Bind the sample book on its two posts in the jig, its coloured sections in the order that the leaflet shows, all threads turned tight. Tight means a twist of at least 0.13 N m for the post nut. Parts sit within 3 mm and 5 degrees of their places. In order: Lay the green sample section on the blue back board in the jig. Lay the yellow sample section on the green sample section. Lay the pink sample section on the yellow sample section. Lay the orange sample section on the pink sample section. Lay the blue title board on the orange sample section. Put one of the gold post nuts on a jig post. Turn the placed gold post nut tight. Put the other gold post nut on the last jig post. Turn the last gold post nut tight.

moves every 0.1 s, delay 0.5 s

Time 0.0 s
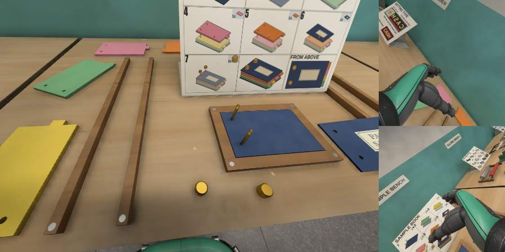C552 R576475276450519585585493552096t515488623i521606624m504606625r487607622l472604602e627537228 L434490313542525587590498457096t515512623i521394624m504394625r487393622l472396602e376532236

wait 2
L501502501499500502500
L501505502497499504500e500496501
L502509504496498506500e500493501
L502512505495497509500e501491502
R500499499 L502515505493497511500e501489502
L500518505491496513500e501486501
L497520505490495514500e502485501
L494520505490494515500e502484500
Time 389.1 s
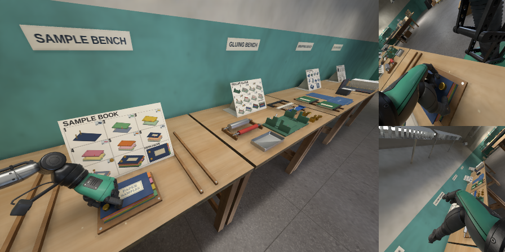C532 R576472273449492586585480549096t515488623i521606624m504606625r487607622l472604602e626547245 L431621307500600500400500508032t515486608i516420609m506456574r490461565l479461558e374550241

L469479488514500511500
L468481488514500511500
L468483488514500510500
L468483488514500510500
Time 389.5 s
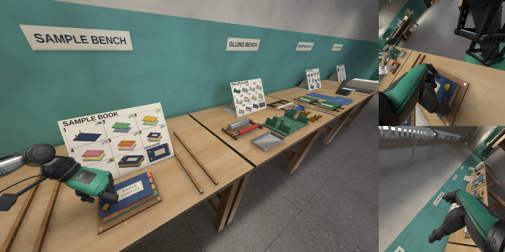C532 R576472273449492586585480549096t515488623i521606624m504606625r487607622l472604602e626547245 L429611307497600504400497508032t515486608i516420609m506456574r490460566l478461559e372547236

L468483489514500511500
L471484490513500510500e509496461
L475487491512500509500
L480489493510500507500
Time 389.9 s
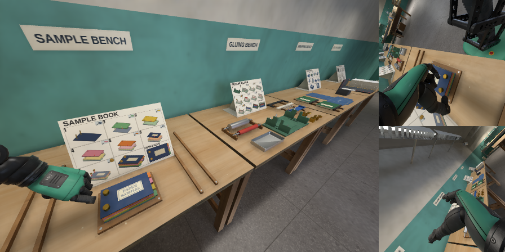C532 R576472273449492586585480549096t515488623i521606624m504606625r487607622l472604602e626547246 L416601303483596524402481505032t515485608i516420609m506456574r490460566l478461559e371541219

L485493494506500505500
L490495497504500503500
L494497499503500502500
L497498499
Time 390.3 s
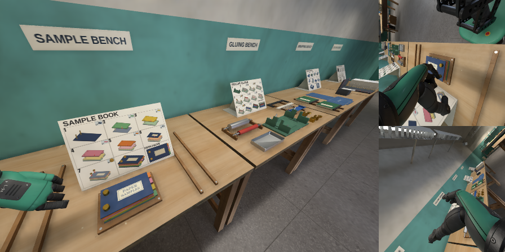C532 R576472273449492586585480549096t515488623i521606624m504606625r487607622l472604602e626547246 L402594299470585543406467500032t515485608i516420609m506456574r490460566l478461559e373538202

hold
hold
hold
hold
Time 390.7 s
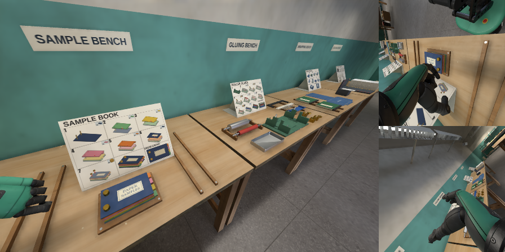C532 R576472273449492586585480549096t515488623i521606624m504606625r487607622l472604602e626547246 L395591298464578552408460496032t515485608i516420609m506456574r490460566l478461559e377537193

hold
hold
hold
hold
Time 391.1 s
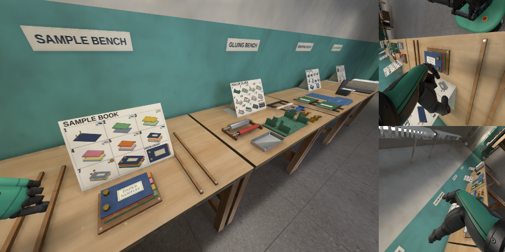C532 R576472273449492586585480549096t515488623i521606624m504606625r487607622l472604602e626547246 L394590297463576553409459496032t515485608i516420609m506456574r490460566l478461559e377537192

hold
hold
hold
hold
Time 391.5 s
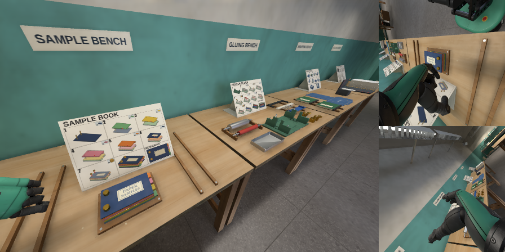C532 R576472273449492586585480549096t515488623i521606624m504606625r487607622l472604602e626547246 L394590297463577553409459496032t515485608i516420609m506456574r490460566l478461559e377537192

hold
hold
hold
hold
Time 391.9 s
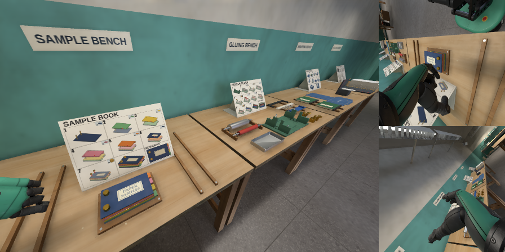C532 R576472273449492586585480549096t515488623i521606624m504606625r487607622l472604602e626547246 L394590297463577553409459496032t515485608i516420609m506456574r490460566l478461559e377537192

done
